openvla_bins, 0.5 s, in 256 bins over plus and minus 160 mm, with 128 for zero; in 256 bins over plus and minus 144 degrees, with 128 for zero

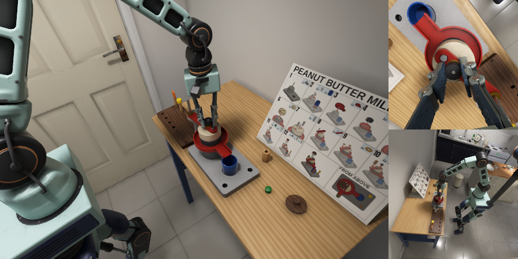R 46 -30 720, 16 73 67, -99 16 6, 25. Base. Camera 640, -16 -73 -67

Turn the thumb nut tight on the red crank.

128 128 128 136 165 162 41 128 128 128
